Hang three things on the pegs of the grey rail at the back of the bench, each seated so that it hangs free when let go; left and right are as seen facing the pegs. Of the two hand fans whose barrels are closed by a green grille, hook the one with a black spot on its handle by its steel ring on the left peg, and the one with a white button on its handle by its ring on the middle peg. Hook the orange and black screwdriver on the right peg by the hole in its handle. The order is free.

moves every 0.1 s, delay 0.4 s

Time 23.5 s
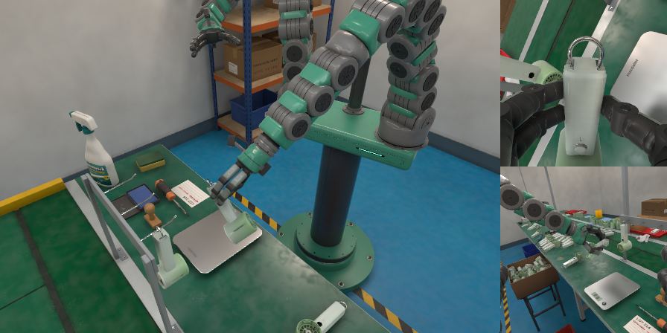C538 R473586518518507402402511483126t500425646i512574647m488574647e505544612 L481635392433565463516561578024t500520645i512479646m488479646e570548439

L470495494516476528500
L468497492508481524500
L472501488502488514500
L477503487499495506500
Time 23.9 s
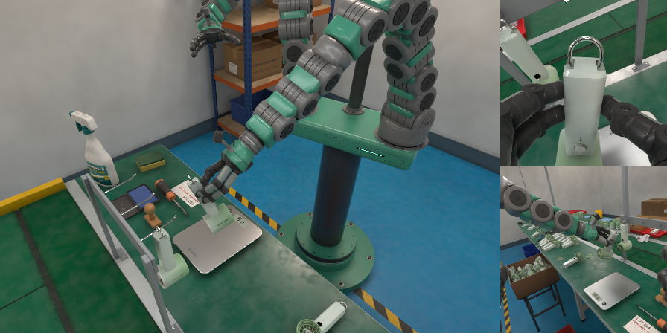C538 R473586518518507402402511483126t500425646i512574647m488574647e505544612 L468630390428550452454518587024t500520645i512479646m488479646e561553444

L487501492
hold
hold
L495503499498501501500
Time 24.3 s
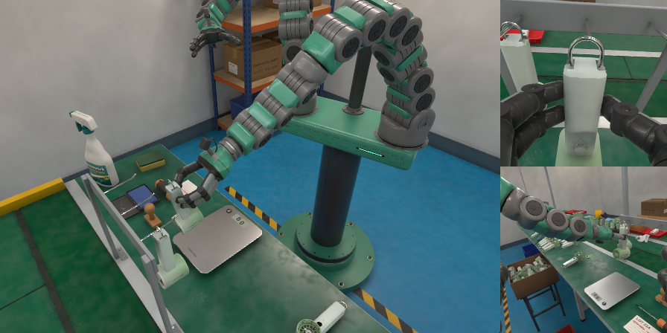C538 R473586518518507402402511483126t500425646i512574647m488574647e505545612 L457630386428538442437499577024t500520645i512479646m488479646e552560445

L491505496
L489506493498500501500
L488504491
L488505490498500502500
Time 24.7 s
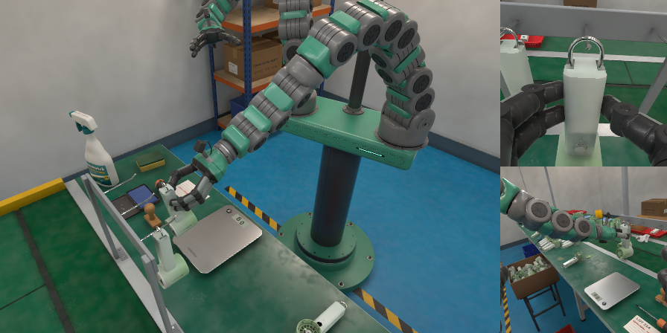C538 R473586518518507402402511483126t500425646i512574647m488574647e505545612 L455630385428536441437499577024t500520645i512479646m488479646e549562445

L489507491497501503500
L489507491496501504500
L489504490496500505500
L489502490497500505500
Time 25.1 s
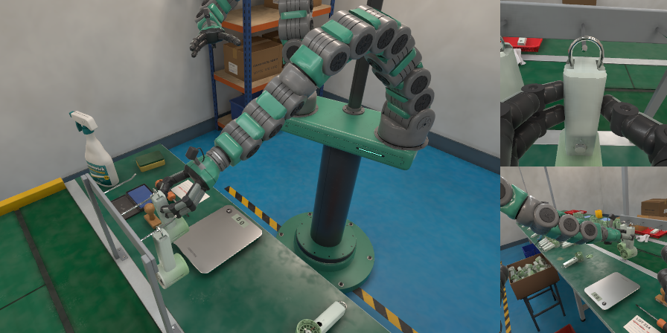C538 R473586518518507402402511483126t500425646i512574647m488574647e505545612 L450632381427534441437500578024t500520645i512479646m488479646e545567443

L489502491497500504500
L491504493
L494506495498500501500
L497503497
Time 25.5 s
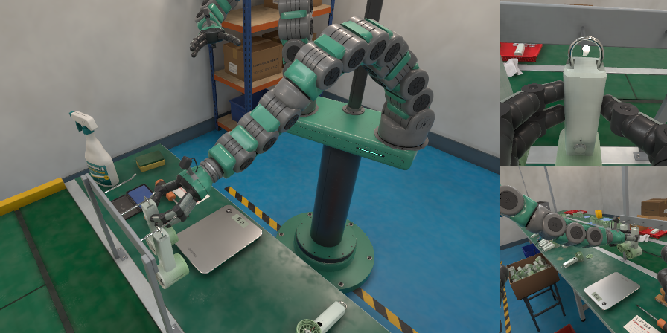C538 R473586518518507402402511483126t500425646i512574647m488574647e505545612 L444635376424525440438500578024t500520645i512479646m488479646e541576439

L499500499
hold
hold
R494511492501500499500t500505500i500495500m500495500 Lt500485495i500513496m500513496
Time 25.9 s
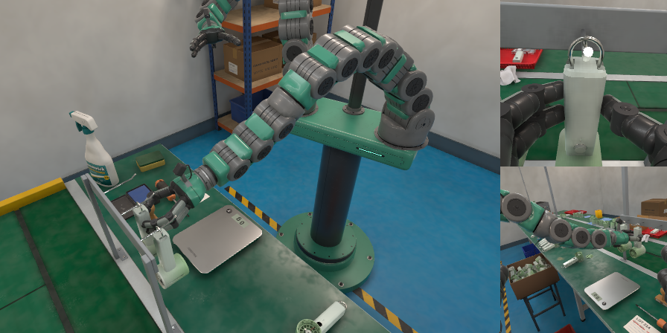C538 R473586518518507402402511483126t500425646i512574647m488574647e505545612 L441636374424522439438501578024t500520645i512479646m488479646e538581438

R487523483502501497500t500511500i500489500m500489500 Lt500501500i500501500m500501500
R481532475506502493500t500511500i500489500m500489500 Li500499500m500499500
R477538471511504489500t500510499i500489499m500489499 L502500502501500500500t500501500i500498500m500498500
R477541469516507483500t500507500i500489500m500489500 L509499507501499499500t500501500i500498500m500498500
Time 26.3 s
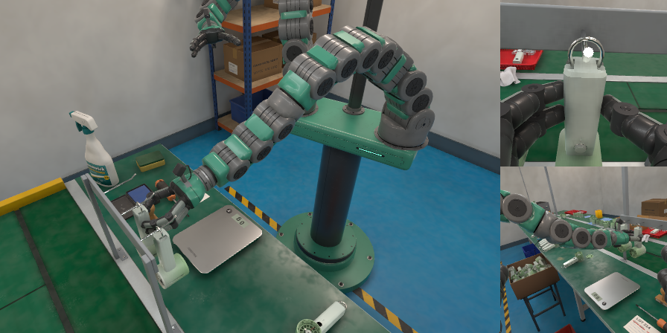C538 R472587517518507402402511483126t500425646i512573647m488573647e505545612 L441636374424522439438501578024t500520645i512479646m488479646e538581438

R477541469520511478500t500506500i500489500m500489500 L518498512502499497500t500502500i500498500m500498500
R477540469522514475500t500506500i500488500m500488500 L528498515505498494500t500509500i500492500m500492500
R478538470523516474500t500506500i500489500m500489500 L536496516507497490500t500509500
R479537472523519474500t500507500i500489500m500489500 L543494513510496487500
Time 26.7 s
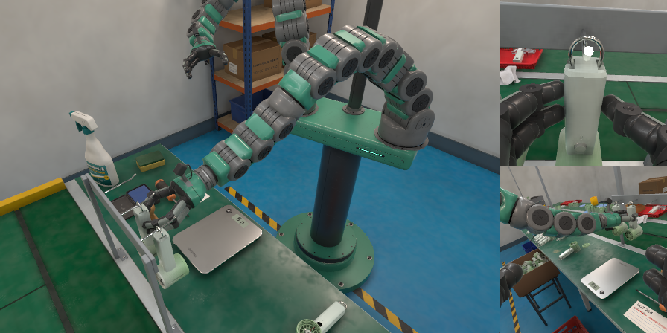C538 R462604504516518403405531490100t500440646i512557647m488557647e488549602 L443636375424523439437500578030t500523645i512476647m488476647e539579439

R480534473521520477500t500508500i500488500m500488500 L547494509512495486500
R485525480516516484500t500509500i500488500m500488500e498489452 L538495504510496489500
R491514489510511491500t500509500i500490500m500490500e502492469 L523499501507498492500
R494508494506508495500t500509500i500495500m500495500e504495482 L514499498505498495500
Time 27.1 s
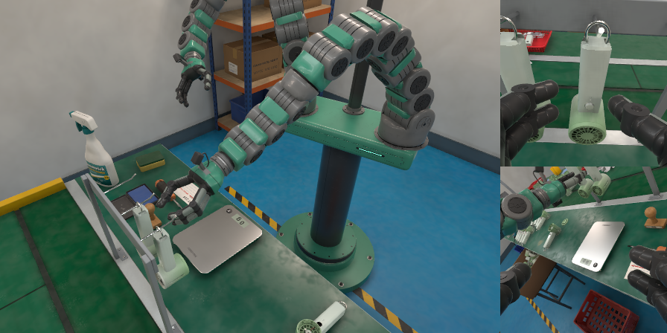C538 R454619493510540409422560518082t500446646i512545647m488545647e481544585 L455635381429535438435501576044t500531645i512470647m488470647e546570442

R495507494504507496500t500509500i500497500m500497500 L513499497504498496500
R496507494504506495500t500511500i500498500m500498500 L513499497504498496500e502492505
R496507494505506495500t500505499i500494499m500494499 L513500498504498496500
R495507494505506496500t500501500i500499500m500499500 L513499498504498497500
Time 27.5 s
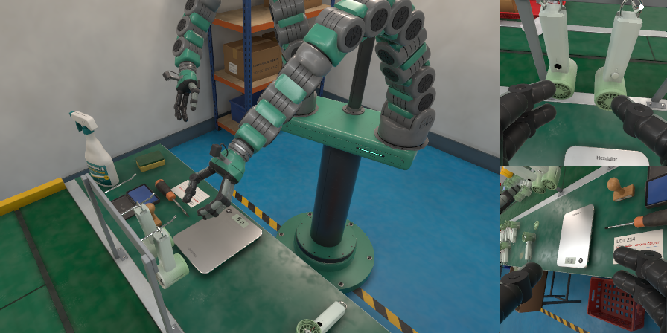C538 R448630486503557418444569546057t500458646i512532647m488532647e479540564 L470634383439552440431501572047t500533645i512468647m488468647e553555449

R496508494504506496500t500503500 L512498497503498497500e500495509
R496508495504506495500t500503500 L510497497503499498500e508493495
R495508494505506495500 L513498497504498497500e517491482
R494510492506508494500 L518500496505497495500
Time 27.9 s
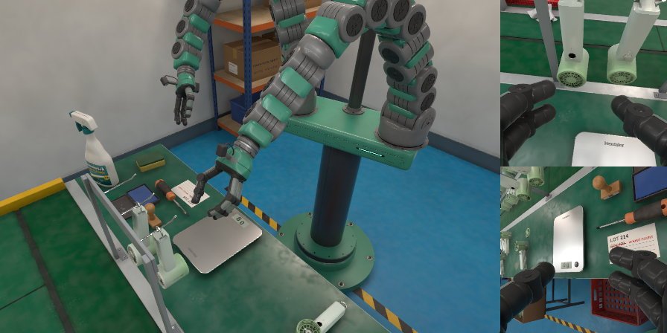C538 R446632483500561421452570553045t500466645i512528646m488528646e479539559 L475633382443557441429501570047t500533645i512468647m488468647e553552451

R494512491507510493500 L520502495506497494500
R494512490507511493500 L521501493506497494500e522497478
R494513490507512493500 L520500493506497494500e517497485
R494514490507512492500 L519499491505497494500e514498488
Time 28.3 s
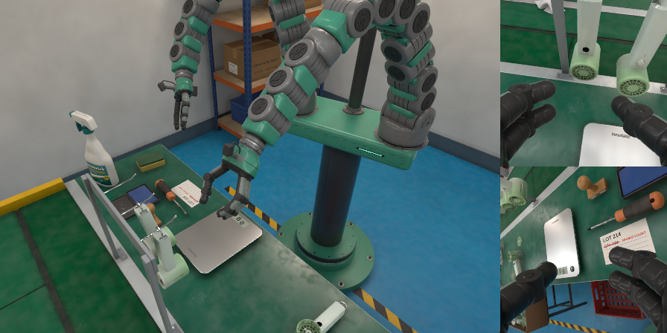C538 R444637481498567426465569564044t500469645i512530647m488530647e478539550 L481632380448563443427500568047t500533645i512468647m488468647e559548446

R492519488510518490500 L525498485507495493500e514498485
R488525483514526487500 L534497476509493491500e517500480
R487527481515530487500 L536498473509493492500e518503479
R488525482513530490500 L530499473505495496500
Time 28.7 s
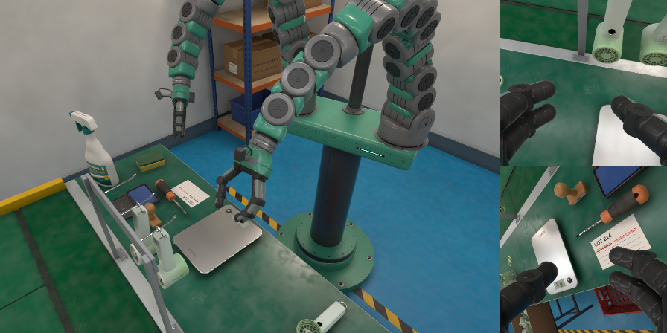C538 R441643477495575434485565575044t500469645i512530647m488530647e479540537 L490632377455572447424501565047t500533645i512468647m488468647e568547438

R489522485512530492500 L524500475501497499500
R491521486512530493500 L521499476500498500500
R491520486511529495500 L517500478500498500500
R492522489509527496500 L512500482
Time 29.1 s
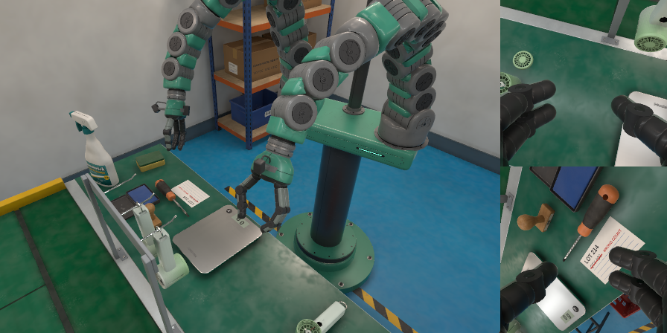C538 R436653470489587451523550584044t500469645i512530647m488530647e484543516 L503631367466581453419501559047t500533645i512468647m488468647e575547431

R493523490507522498500 L506500491
R495522493505515499500
R497512496502507500500
hold
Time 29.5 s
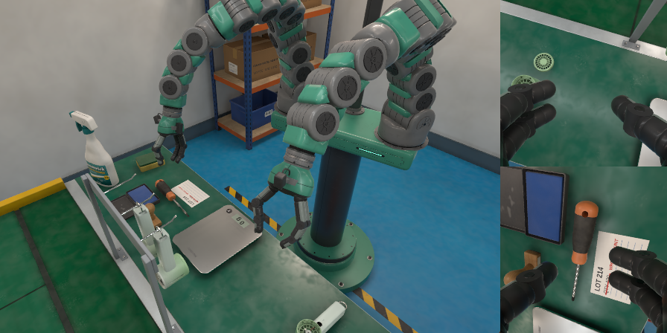C538 R432662465482595474562532572044t500469645i512530647m488530647e493555494 L511631357468582452417500556047t500533645i512468647m488468647e581549425

hold
hold
R499512495
R497525491
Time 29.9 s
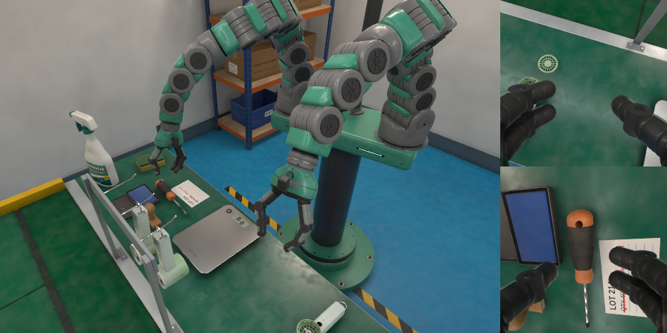C538 R430669463480597484575526561044t500469645i512530647m488530647e494565486 L512631356468582452417500556047t500533645i512468647m488468647e582550424

R496530490499500500500
R495530492
R496524494
R497517495500500501500
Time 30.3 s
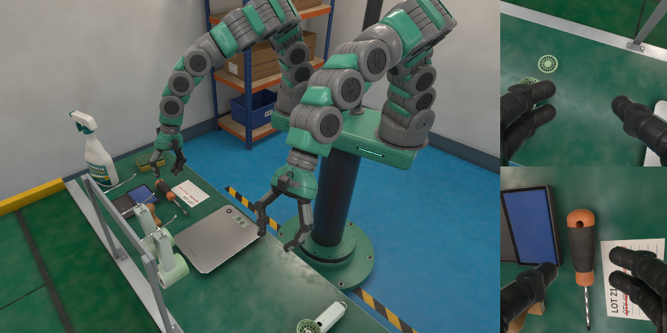C538 R429674461480597484575526561044t500469645i512530647m488530647e492568484 L512631356468582452417500556047t500533645i512468647m488468647e582550424

R498509497
R499503499
hold
hold
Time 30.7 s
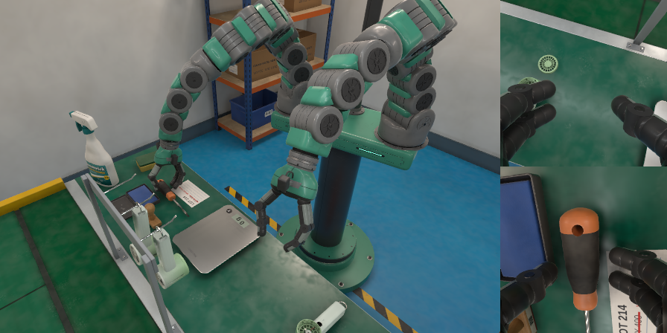C538 R428685458480596483575526561044t500469645i512530647m488530647e487575483 L512631356468582452417500556047t500533645i512468647m488468647e582550424

Rt500505500i500495500m500495500
hold
Rt500505500i500495500m500495500
Rt500505500i500495500m500495500
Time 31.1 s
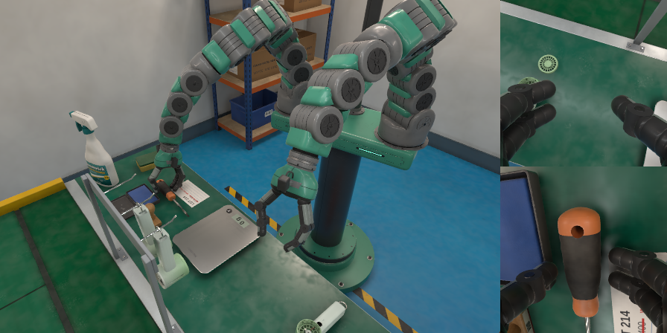C538 R428685458479596483575527561043t500469645i512529647m488529647e487575482 L512631356468582452417500556047t500533645i512468647m488468647e582550424

Rt500505500i500495500m500495500
Rt500505500i500495500m500495500
Rt500499500i500499500m500495500
Rt500510497i500492498m500493498
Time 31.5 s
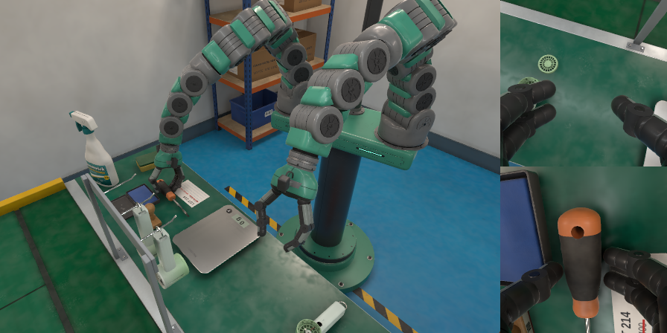C538 R427686458479596483575527561032t500475645i512524647m488524647e487576482 L512631356468582452417500556047t500533645i512468647m488468647e582550424

Rt500522491i500483494m500484494
Rt500532484i500476490m500477490
R500496500t500530485
R500488500i500476490m500476490
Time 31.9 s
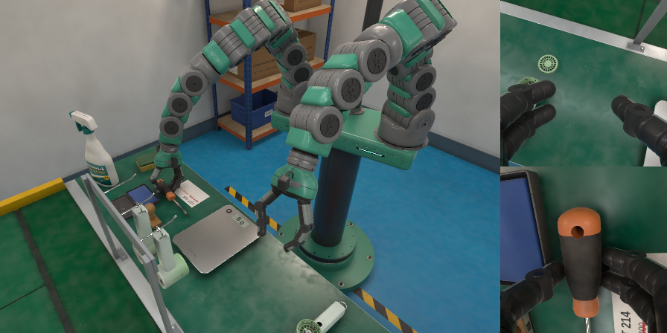C538 R427686458479596483575527561029t500475646i512522647m488521647e487576482 L512631356468582452417500556047t500533645i512468647m488468647e582550424

R500480500i500475490
R500473500
R500470500
R500470500
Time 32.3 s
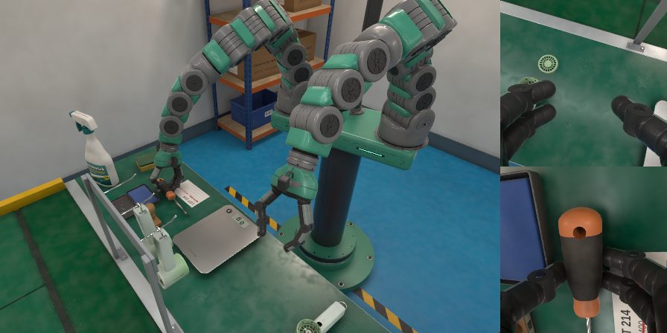C538 R427683458479596483575527561025t500479644i512521647m488520647e488574483 L512631356468582452417500556047t500533645i512468647m488468647e582550424

R500477501
R500489501
hold
hold
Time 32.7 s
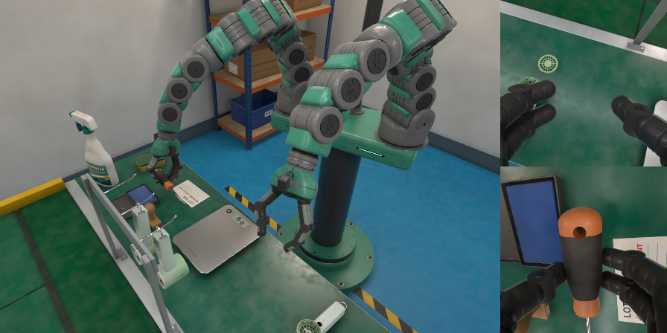C538 R427671458479596483575527561025t500479644i512521647m488520647e491566484 L512631356468582452417500556047t500533645i512468647m488468647e582550424

hold
hold
hold
hold
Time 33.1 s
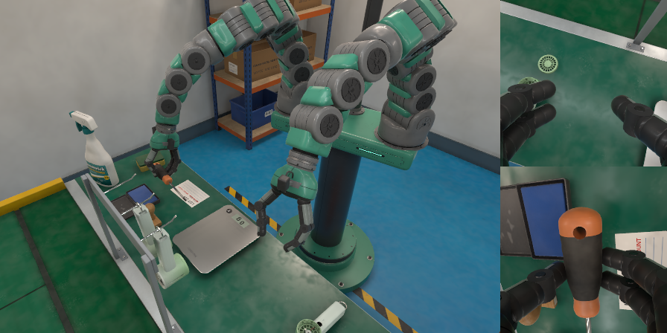C538 R427668458479596483575527561025t500479644i512521647m488520647e492565485 L512631356468582452417500556047t500533645i512468647m488468647e582550424

hold
hold
hold
hold
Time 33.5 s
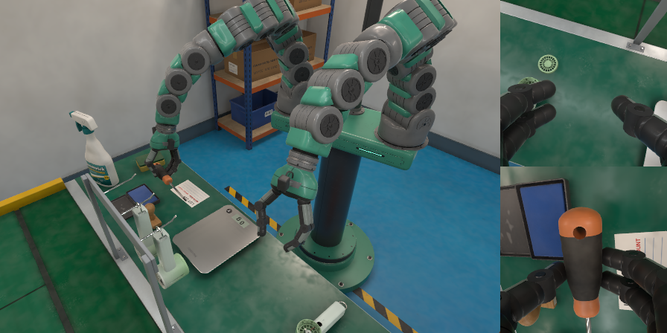C538 R427668458479596483575527561025t500479644i512521647m488520647e492565485 L512631356468582452417500556047t500533645i512468647m488468647e582550424

R500500500
hold
hold
hold
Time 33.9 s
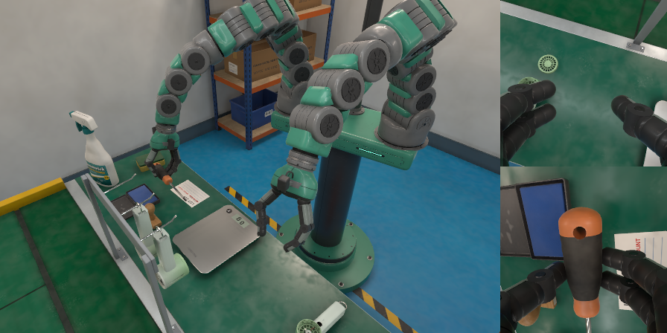C538 R427668458479596483575527561025t500479644i512521647m488520647e492565485 L512631356468582452417500556047t500533645i512468647m488468647e582550424

hold
hold
R502486497501498505500
R505472494504494511500e534486492
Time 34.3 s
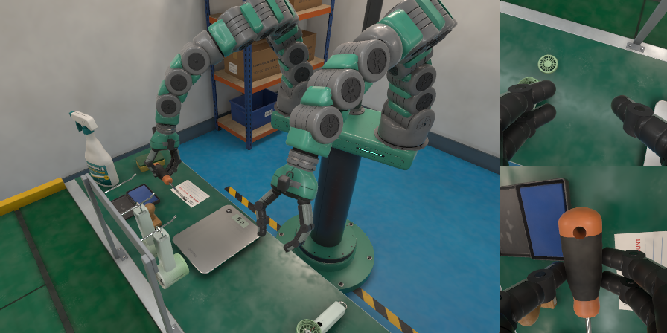C538 R427668458479596483575527561025t500479644i512521647m488520647e492565485 L512631356468582452417500556047t500533645i512468647m488468647e582550424

R510464488508487518500e550485487
R514461480511480523500t500528487m500475489e561489485
R518461473514475524500e562492485
R521461469515472524500e559494488
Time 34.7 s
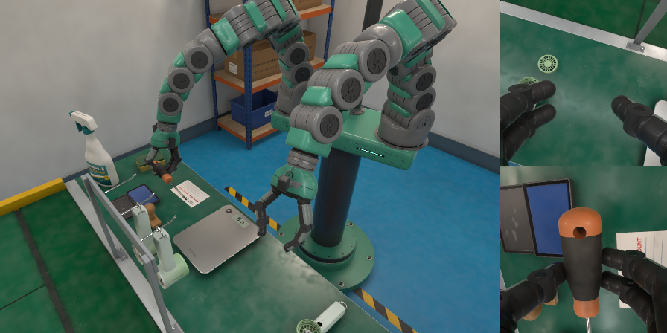C538 R428663457472595485570531564025t500479644i512521647m488520647e498562484 L512631356468582452417500556047t500533645i512468647m488468647e582550424

R523461464515471522500e553496491
R523463460515471520500e544496494
R522468458514470518500e534494496
R520471457512469517500e525493499
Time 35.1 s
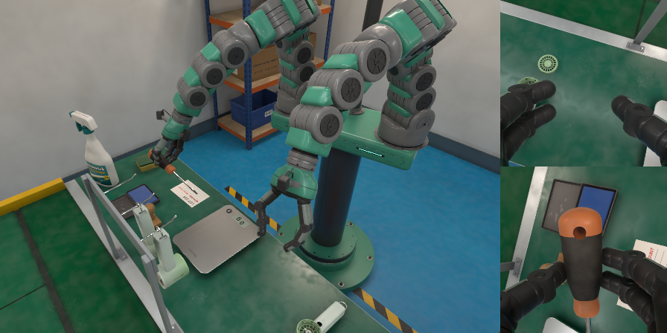C538 R434648449450586487538535586025t500479645i512521647m488520647e517558479 L512631356468582452417500556047t500533645i512468647m488468647e582550424

R516475456511467518500e515491501
R512480458509467518500
R506486462502470515500
R500492468496475511500
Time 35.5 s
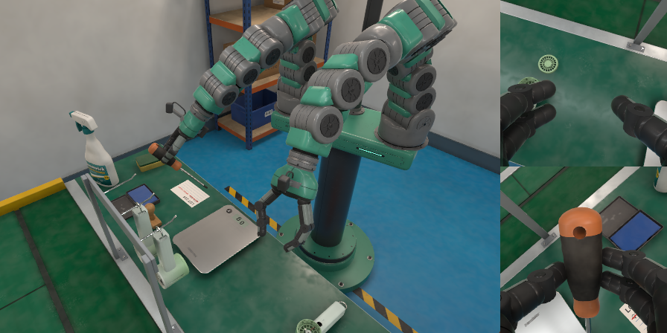C538 R444631429434571475481516597025t500479645i512521647m488520647e538555477 L512631356468582452417501556047t500533645i512468647m488468647e582550424

R495498473494483506500
R489501477495491503500
R489502486
R495502495
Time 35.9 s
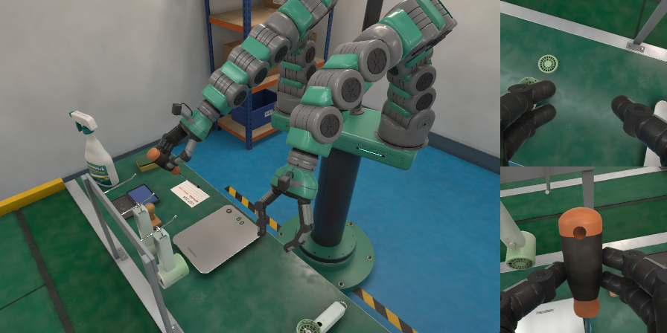C538 R446625411436558450439501579025t500479645i512521647m488520647e532548478 L512631356468582452417500556047t500533645i512468647m488468647e582550424

hold
hold
hold
hold
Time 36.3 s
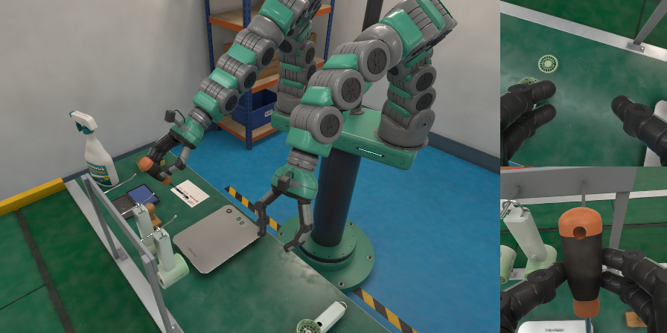C538 R443625404438554443433502574025t500479645i512521647m488520647e524549477 L512631356468582452417500556047t500533645i512468647m488468647e582550424

hold
hold
hold
hold
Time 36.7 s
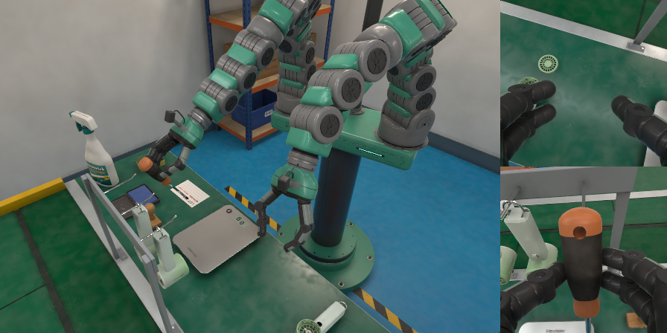C538 R443625404438554443433503574025t500479645i512521647m488520647e524549478 L512631356468582452417500556047t500533645i512468647m488468647e582550424

hold
hold
hold
hold
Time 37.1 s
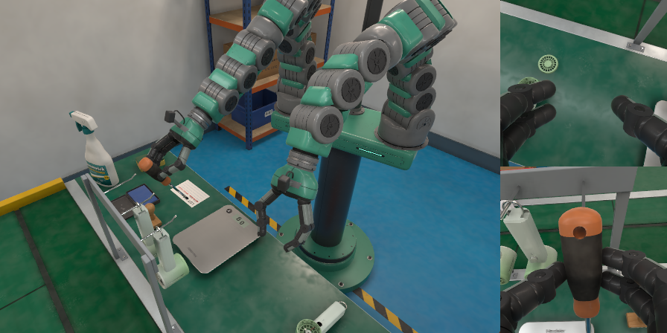C538 R443625404438554443433503574025t500479645i512521647m488520647e524549478 L512631356468582452417500556047t500533645i512468647m488468647e582550424

R497501498
R495502496
R494503495
R493503495
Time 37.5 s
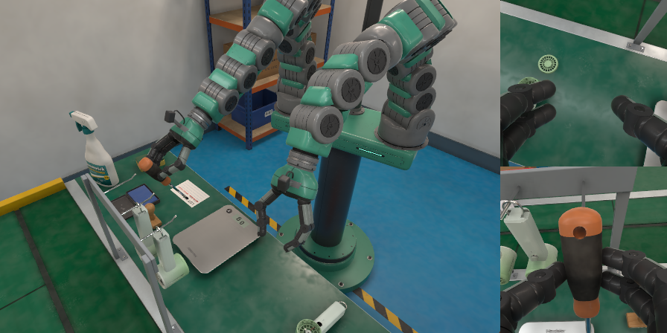C538 R443625404438554443433503574025t500479645i512521647m488520647e524549478 L512631356468582452417500556047t500533645i512468647m488468647e582550424

R493504495
R493505495
R494505495499500501500
R494505495
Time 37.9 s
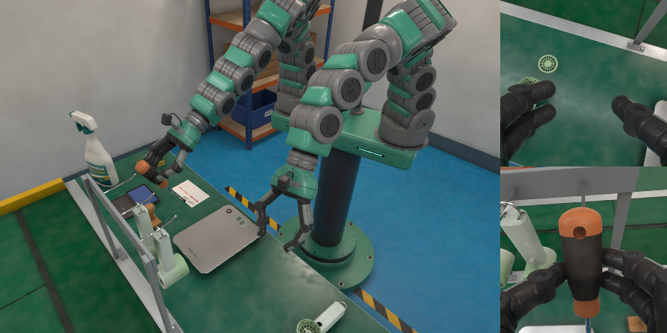C538 R441626403438554443433503574025t500479645i512521647m488520647e522550476 L512631356468582452417500556047t500533645i512468647m488468647e582550424

R494506495498500503500
R494506496496500504500
R495505496495500505500t500527488i500475489m500475488e506518493
R495504496495500506500e509521492
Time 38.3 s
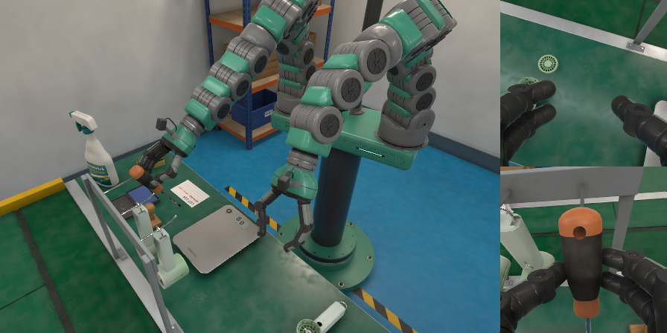C538 R438628400438553442433503574025t500479645i512521647m488520647e520552474 L512631356468582452417500556047t500533645i512468647m488468647e582550424

R496505496495500507500e508521492
R496503496494500507500e507521493
R496503497494500507500e508522493
R496502496493500507500
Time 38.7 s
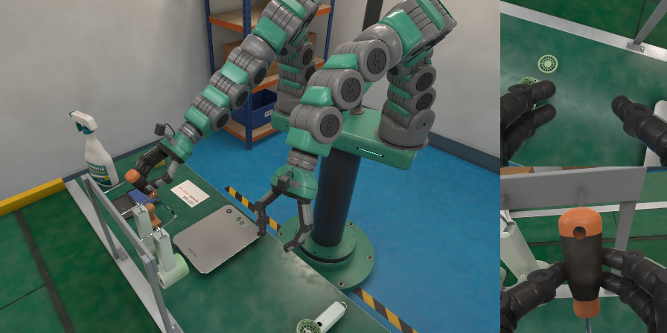C538 R435630398434545439433503574025t500479645i512521646m488520646e521560470 L512631356468582452417500556047t500533645i512468647m488468647e582550424

R496502496494500507500
R496502496494500507500
R496503496494500507500
R495503496494500507500
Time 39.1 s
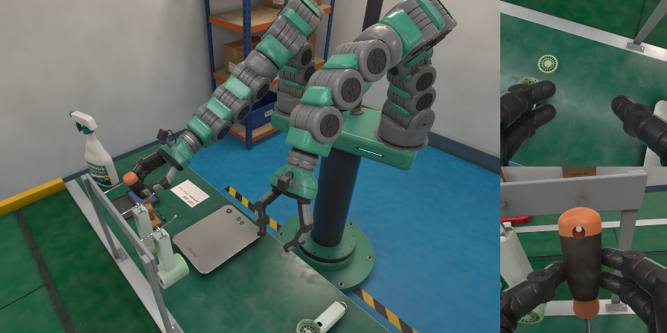C538 R434631396431534436433502574025t500478645i512521646m488520646e523567468 L512631356468582452417500556047t500533645i512468647m488468647e582550424

R495503495495500506500
R494502494495500505500
R494501494497500503500
R493502495499500502500
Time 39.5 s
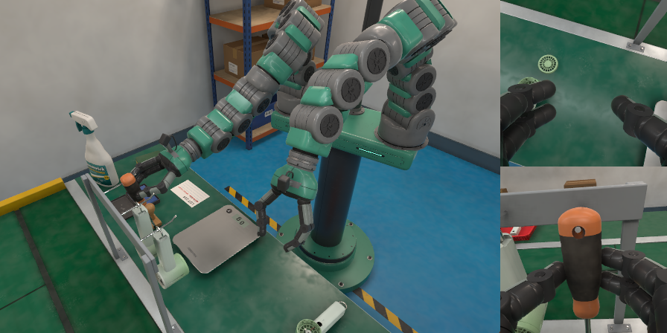C538 R431632395428521434433502574025t500478645i512521646m488520646e524576466 L512631356468582452417500556047t500533645i512468647m488468647e582550424

R494502496499500501500
R496502497e496506500
R498501498e499504500
hold
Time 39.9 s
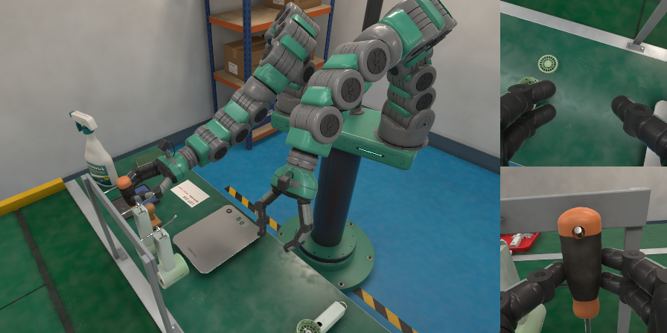C538 R428633392427513433433502574025t500478645i512521646m488520646e521582463 L512631356468582452417500556047t500533645i512468647m488468647e582550424

hold
R500500500
Rt500522492i500481493m500481493
Rt500508498i500493498m500493498
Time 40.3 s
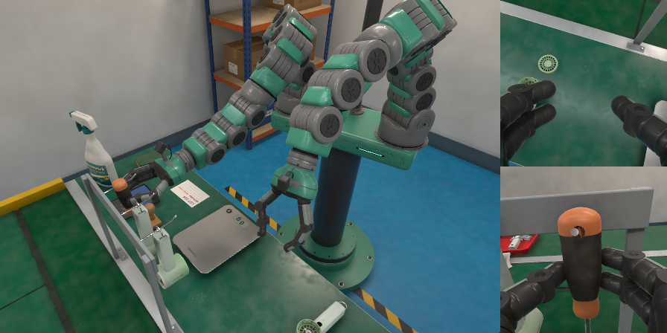C538 R427633391427513433433502574025t500478645i512521646m488520646e519583463 L512631356468582452417500556047t500533645i512468647m488468647e582550424

R501500500t500499500i500501500m500501500
hold
Rt500499499i500502500m500502500
Rt500499500i500502500m500502500
Rt500495500i500506500m500506500
Rt500490500i500509500m500509500
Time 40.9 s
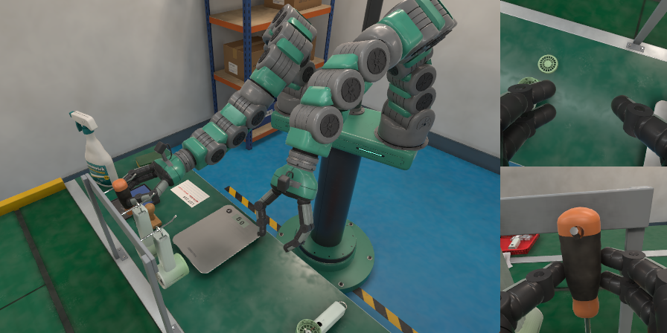C538 R427633391427513433433502574028t500476646i512522647m488521647e520583463 L512631356468582452417500556047t500533645i512468647m488468647e582550424

Rt500493500i500507500
hold
hold
Rm500501500
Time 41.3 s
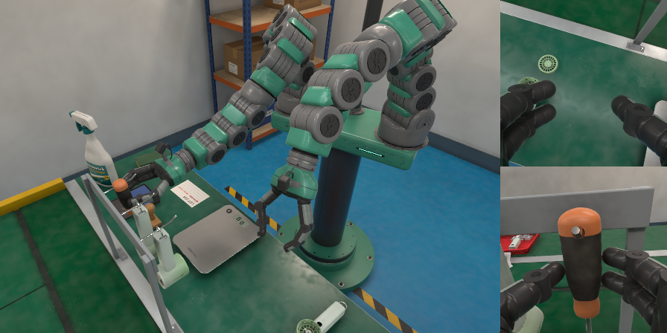C538 R427633391427513433433502574036t500473645i512526647m488525647e520583463 L512631356468582452417500556047t500533645i512468647m488468647e582550424

hold
R500500501
R501500502
R507500506503500497500
R513499511507500493500
R517498517511500488500
